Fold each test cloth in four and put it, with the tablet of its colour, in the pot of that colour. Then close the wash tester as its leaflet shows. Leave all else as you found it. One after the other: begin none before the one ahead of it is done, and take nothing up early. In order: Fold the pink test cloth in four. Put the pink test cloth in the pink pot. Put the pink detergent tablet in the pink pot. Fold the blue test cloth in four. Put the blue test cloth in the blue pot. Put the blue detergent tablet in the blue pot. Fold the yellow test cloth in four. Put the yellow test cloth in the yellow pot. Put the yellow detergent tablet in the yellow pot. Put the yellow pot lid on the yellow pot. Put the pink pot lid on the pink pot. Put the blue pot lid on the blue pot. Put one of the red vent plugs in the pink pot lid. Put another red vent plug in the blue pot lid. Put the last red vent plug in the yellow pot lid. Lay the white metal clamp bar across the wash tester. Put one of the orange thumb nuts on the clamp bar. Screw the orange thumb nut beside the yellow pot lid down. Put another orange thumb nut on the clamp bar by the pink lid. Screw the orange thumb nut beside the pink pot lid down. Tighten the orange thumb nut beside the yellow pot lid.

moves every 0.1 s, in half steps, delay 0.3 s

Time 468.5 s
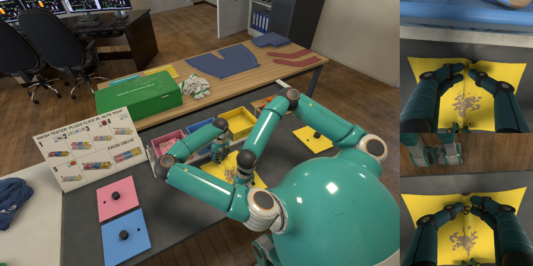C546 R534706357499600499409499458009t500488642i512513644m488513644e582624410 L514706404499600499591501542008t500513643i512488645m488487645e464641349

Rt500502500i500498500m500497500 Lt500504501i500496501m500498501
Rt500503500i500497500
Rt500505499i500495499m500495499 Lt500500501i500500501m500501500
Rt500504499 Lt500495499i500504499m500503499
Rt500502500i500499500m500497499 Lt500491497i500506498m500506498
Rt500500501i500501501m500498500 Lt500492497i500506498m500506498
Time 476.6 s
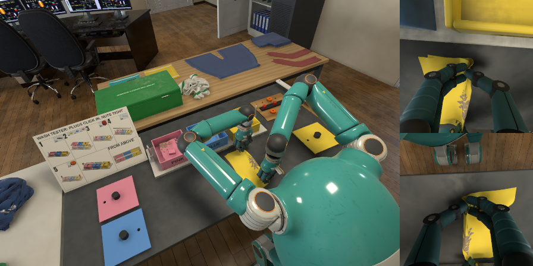C546 R566703372499600500409500458000t500494643i512508645m488508645e607623431 L545704419500600500591500542000t500506643i512493645m488494645e485640376

Rt500501499i500497499m500498499 L504502502t500499500i500502499m500501500
Rt500496502i500502501m500502501 L502500500t500505502i500497501m500496501
Rt500492502i500506501m500505501 Lt500508502i500493501m500493501
Rt500491503m500506502 Lt500509502m500493501
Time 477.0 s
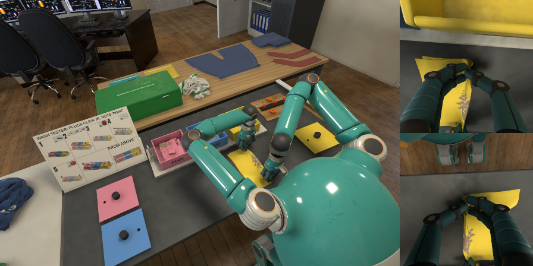C546 R569704374499600500409500458000t500494643i512508645m488508645e610624433 L548705420500600500591500542000t500506643i512493645m488494645e487641378

Rt500494501m500504501 Lt500505501i500495501m500495501
Rt500495501i500505501m500505501 Lt500505501i500495501m500495501
R500500502t500494500i500507501m500507500 Lt500507500i500493500m500493500
R502498502t500496500i500504500m500504500 L502500502t500504500i500495500m500496500
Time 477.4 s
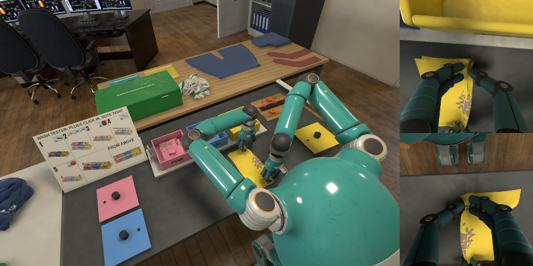C546 R569704373500600500409500458011t500485645i512513646m488513647e609624433 L548704420500600500591500542010t500515645i512487646m488487646e487641378

R506496502t500496500i500505500m500505500 L506496502t500505500i500495500m500495500
R508492502t500497500e510490500 L508492504
R510486504e516484501 L510486504t500502500
R510478504 L510478504
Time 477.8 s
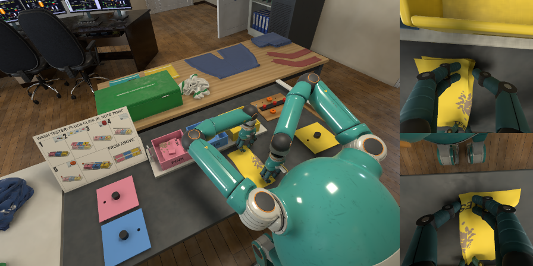C546 R570704374500600500409500458022t500480645i512519647m488519647e610624433 L549704420500600500591500542022t500520645i512481647m488481646e487641378

R506470504 L506470502e506476498
R504466502 L504466502
R500476500 L502476502
R500492500 L500492500
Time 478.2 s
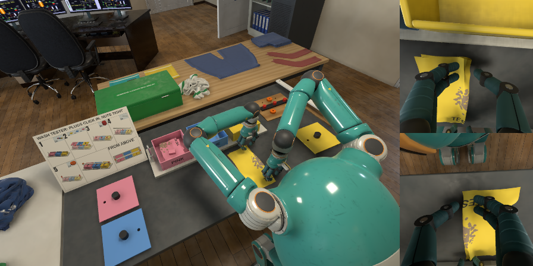C546 R571699375499600500409500458026t500478646i512521647m488521647e614620433 L550700421500600500591500542026t500522645i512479647m488479647e489637379

hold
hold
R500500502500496498500 L498498498500496500500
R502498506500492500500 L494498496500490500500
R502496510500484500500 L488496493500484500500
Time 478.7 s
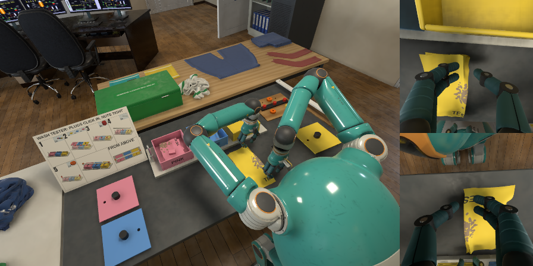C546 R571696375500600500409500458026t500478646i512521647m488521647e615618433 L551697421500600500591500542026t500522645i512479647m488479647e489636379

R503496514500476500500 L484494489500478500500
R503494518500470500500 L481494483500472500500
R503494520500468500500t500499500i500501500m500501500 L481494481500466500500t500501500i500499500m500499500
R501496518500466500500 L481494481500466500500
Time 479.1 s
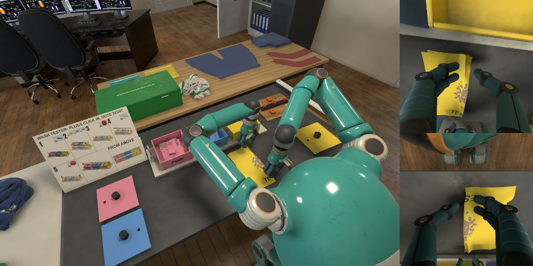C546 R572696376500600500414500450027t500478646i512521647m488521647e617620434 L549696420500600500586500550026t500522645i512479647m488479647e487635377

R499496518500466500500 L481494479498466500500t500501500i500499500
R497498518500466500500 L483496477498466500500
R497498520500466500500t500499500i500501500 L485498479500466500500t500501500i500499500m500499500
R497498518500466502500e516506507 L487498479500466500500
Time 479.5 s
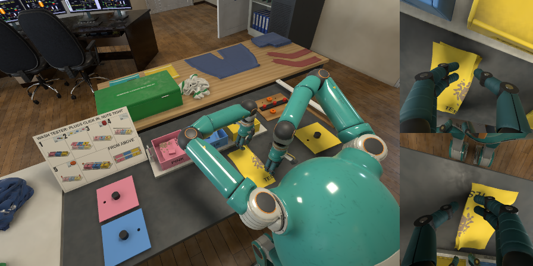C546 R572694380500600500429500430028t500477646i512522647m488522647e621623437 L545695416500600500572500570027t500523645i512478647m488478647e483633372

R497500518500466502500m500501500 L489498479500466500500i500499500
R495500518500466500500 L491498478500466500500e489488481
R491500518500466500500 L493498478500466500500e489486481
R491500516500466500500 L493500478498466500500e489490483
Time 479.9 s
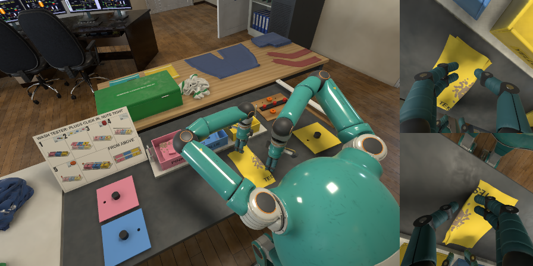C546 R572694384500600500449500414029t500476646i512523647m488522647e623625438 L541694411500600500551500586029t500524645i512478647m488477647e480632368

R491502516500466500500 L493502476498466500500t500501500
R489504516500466502500 L495504474500466498500
R487504515500466502500 L497504474500466498500
R485504515500466502500 L497504472498466500500
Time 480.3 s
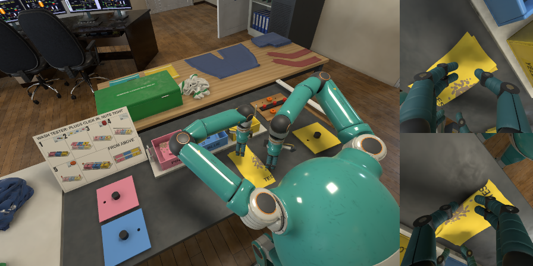C546 R570694388500600500473500404030t500476646i512523647m488523647e624628440 L540694406500600500527500596029t500524645i512477647m488477647e477630365

R483506513500466502500 L499506470498466500500
R481508513500466502500 L501508470500466500500
R479508513500466502500t500499500i500501500m500501500 L502510468500466498500i500499500m500499500
R479510511500466500500 L504510466498466498500e495492486
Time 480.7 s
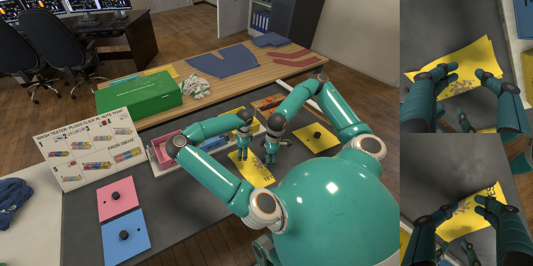C546 R567695391499600499499499400030t500476646i512523647m488523647e624632441 L539695400501600500501500600030t500525645i512477647m488477647e475629361

R477512511500466500500 L506512466498466500500
R479510511500470502500e490510500 L505510470500470500500
R482508509500474502500e492506500 L505508474500474498500
R486506505500482502500 L505506480498482498500
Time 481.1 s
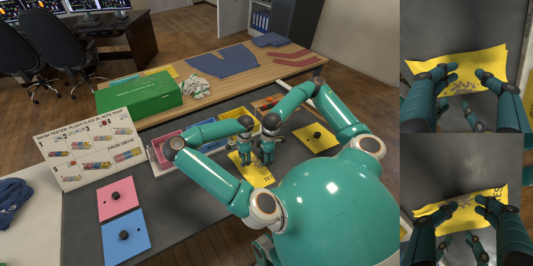C546 R563697394499600499525499403031t500475646i512524647m488524647e621636441 L540697393502600500475500597031t500525645i512476647m488477647e474628358

R492506504500488500500 L503506488498488500500
L502504494
hold
hold
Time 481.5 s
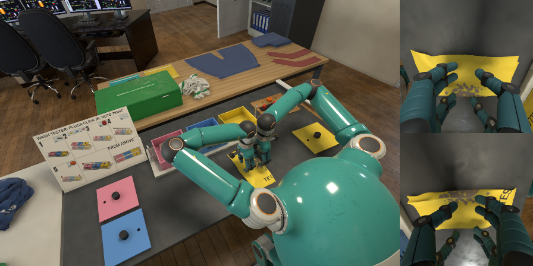C546 R559698396499600498541499409032t500475646i512524647m488524647e620638441 L541699388502600500459501591031t500525645i512476647m488476647e473627357

hold
R498504500t500499500i500501500m500501500 L500504502t500501500i500499500m500499500
R498510500t500498500i500502500 L500510502t500502500i500498500m500498500
R500514502 L498514502
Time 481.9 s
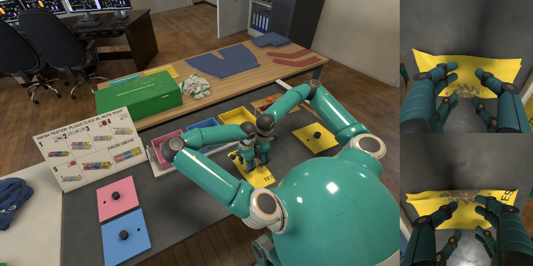C546 R559699396499600498543499410032t500475646i512524647m488524647e620638441 L541699388502600500458501591031t500525645i512476647m488476647e473627357

R500516502m500502500 L498514500t500502500
R498516500 L500514500m500499500
R498514500 L500514500
R500514500 L500516502
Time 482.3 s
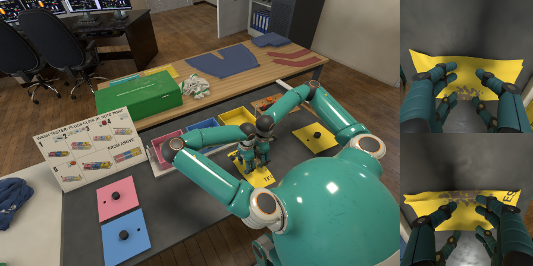C546 R559701396499600498542499409035t500473646i512525647m488525647e619639442 L541702388502600500458501591035t500527645i512475647m488475647e473629358

R500516500 L500516500
R500514500 L500514500
R500510500 L500510500
R500508500i500501500 L500506500
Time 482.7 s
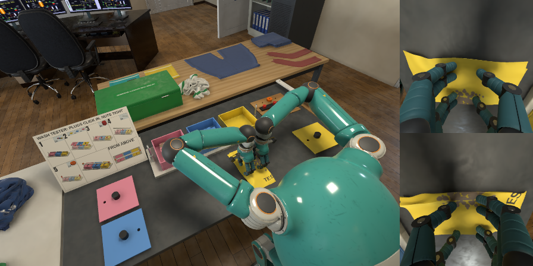C546 R558705396499600498542499409036t500473646i512526647m488526647e619641442 L541705388502600500458501591036t500527645i512474647m488474647e473631359

Rt500499500
R500506500500500500500t500501500i500499500m500498499 Lm500501500
Lt500496499i500503499m500504499
Rt500505499i500496499m500495499 Lt500492498i500507498m500507498
R502506500t500509498i500493499m500493499 Lt500489497i500508498m500509498
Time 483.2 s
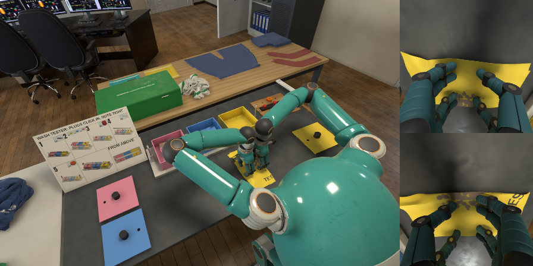C546 R558705396499600499542499409035t500474645i512526646m488526647e619642442 L541706388502600500458501591036t500527645i512474646m488474647e473631359

Rt500510497i500492498m500492498 Lt500491498i500507499
Rt500506499 Lt500496500
Rt500502500i500498500m500497500 Lt500500501i500501501m500501500
Rt500498501i500501501m500501501 Lt500503501i500499501m500499500
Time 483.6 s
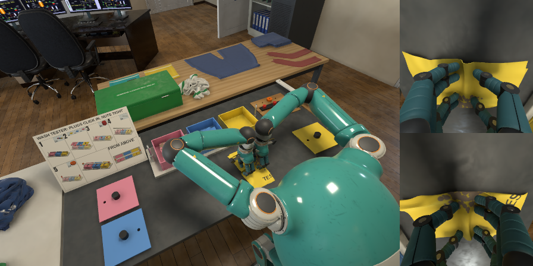C546 R558706396499600498542499409021t500481643i512520645m488519645e619642442 L541706388502600500458501591018t500518643i512482644m488482645e473631359

Rt500495502i500504502m500504502 Lt500505502i500496502m500496502
Rt500493502i500505502m500506501 Lt500507502i500494502m500494502
Rt500493502i500505502m500506501 Lt500507502i500493502
R500504500t500493502i500505502m500506501 Lt500507502i500493502m500495501
Rt500495501m500503501 Lt500504502i500495502m500498501
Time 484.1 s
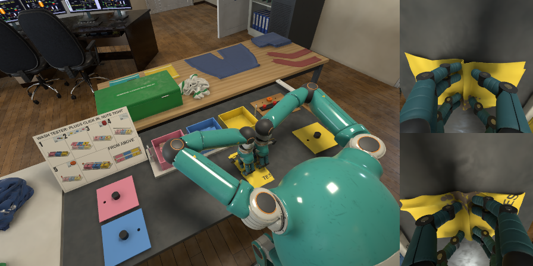C546 R558706396499600498542499409020t500481644i512519645m488518646e619642442 L541706388502600500458501591019t500519644i512483645m488481646e473631359

Rt500496501 Li500496501
Rt500500501i500501501m500498501 Lt500502501i500498501
Rt500503500i500498500m500498500 Lt500496499i500503499m500504499
Rt500508498i500495499m500495499 Lt500492497i500507498m500508497
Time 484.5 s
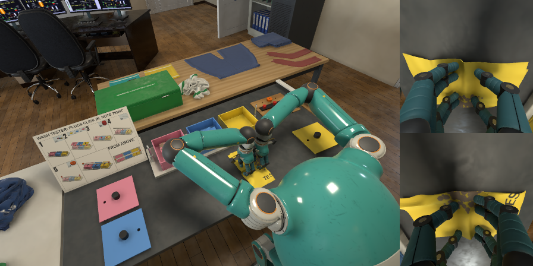C546 R558705396499600499542499409029t500476645i512521646m488523646e619642442 L541706388502600500458501591028t500523646i512478647m488477647e473631359

Rt500511497i500492498m500492498 Lt500489496i500509497m500509497
Rt500510497i500492498m500492498 Li500507498m500507498
Rt500504499i500495499m500496499 Lt500496500i500504500
Ri500498500
Rt500498501i500501501m500501501 Lt500500501m500500501
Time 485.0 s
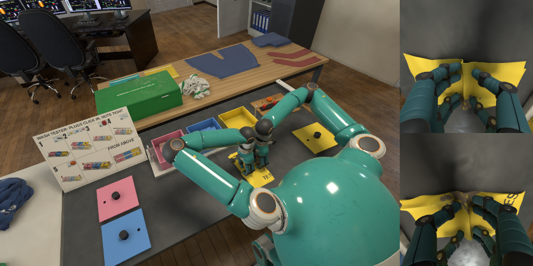C546 R558706396499600498542499409014t500485643i512515645m488517645e619642442 L541706388502600500458501591012t500515642i512485644m488485645e473632359

Rt500496502i500504502m500502501 Li500500501
Rt500494503i500505502m500503502 Lt500502501i500499501m500499501
Lt500504502i500496502m500497502
Rt500500501i500500501m500500501 Lt500504502
Rt500505498i500496499m500496499 Li500496502
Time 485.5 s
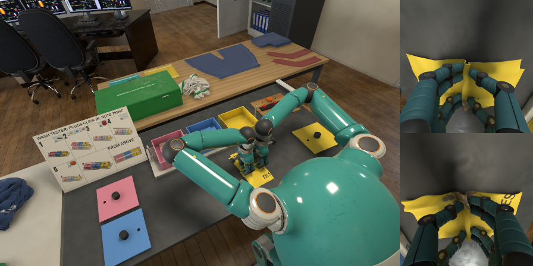C546 R558706396499600498542499409012t500485644i512514645m488515645e619642442 L541706388502600500458501591009t500513643i512487645m488487645e473631359

Rt500508497i500494498m500493498 Lt500502501i500496502m500498501
Rt500507497i500494498
Rt500505499 Lt500497499i500501500m500503499
Ri500497500 Lt500492497i500505499m500506498
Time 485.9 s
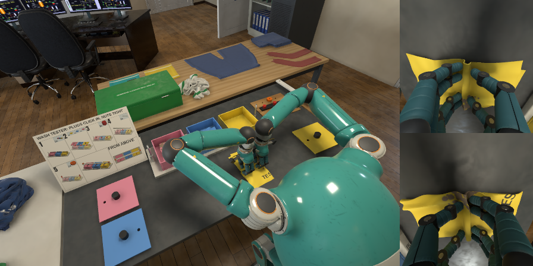C546 R558706396499600498542499409007t500489643i512512644m488513645e619642442 L541706388502600500458501591014t500517645i512485646m488485646e473631359

Rt500502500i500498500 Lt500490496i500507498m500508497
Rt500503499i500497500m500498500 Lt500492497
Rt500504499i500496500m500497500 Li500505498
Ri500496499 Lt500496499i500504499m500505499
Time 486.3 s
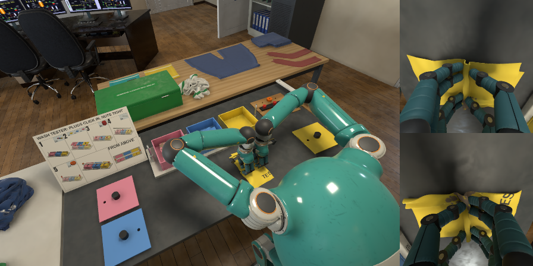C546 R558706396499600498542499409002t500491643i512510644m488510644e619642442 L541706388502600500458501591005t500511643i512488645m488489645e473631359

Rt500505498i500495499m500496499 Lt500496499
Rt500506498m500496499
Lt500495499i500505499
Rm500496499 Lm500506498
Ri500494498m500495498
Lt500494498i500505498
Li500506498m500506498
hold
Lm500507498
hold
hold
Lt500494498
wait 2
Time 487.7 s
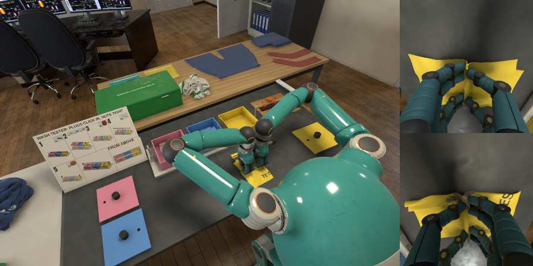C546 R558706396499600498542499409001t500491643i512510645m488509645e619642442 L541706388502600500458501591001t500509643i512490646m488490646e473631359

R500500500 L498500500i500506498
R500494500 L498494500
R502486502t500506498 L500486500m500507497
R502476502 L500476500t500494498i500506498m500507497
R502468500 L500468500
R502464500 L498464500
R502464502t500506497i500495498e506470494 L500464502i500507497m500507497
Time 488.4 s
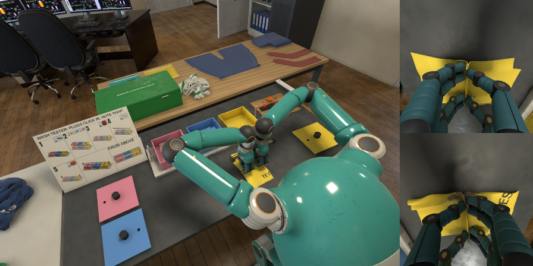C546 R558703396499600498542499409000t500492643i512508645m488508645e619640442 L541703388502600500458501591000t500508643i512491646m488491646e473630358

R502464502e506472494 L500464502t500494497e503476488
R500462502 L500462500
R500462502m500495499 L498462500
R502462502 L498464502
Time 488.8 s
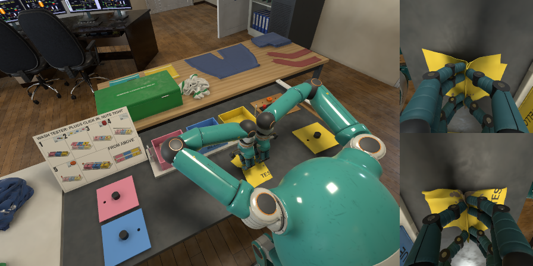C546 R559695396499600498543499409000t500492643i512508645m488508645e620635441 L541695388502600500458501591000t500507643i512491646m488491646e473626356

R502462504 L500462502
R502464504i500494498 L500464502
R502464502 L500464502
R502466504 L500466502
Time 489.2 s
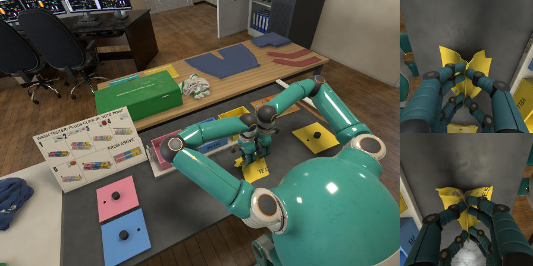C546 R559686397499600498542499409000t500492643i512508645m488508645e621631440 L541687388502600500458501591000t500507643i512491646m488491646e474622354

R502466504t500507497 L500466502
R502468506 L500466504
R504468508e508480494 L500468506
R503468512e510480494 L501470512
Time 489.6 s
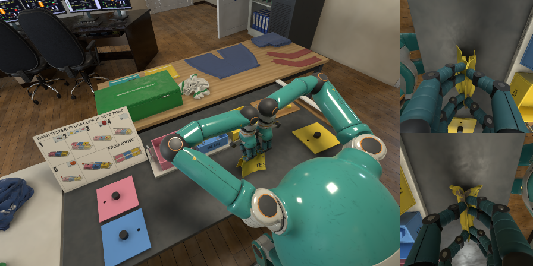C546 R559679397499600498542499409000t500492644i512508645m488508645e622628439 L541679389502600500458501591000t500507643i512491646m488491646e474619353

R503470516 L503470516
R505472520 L503472520
R505472524 L503472522
R507472528 L505472526
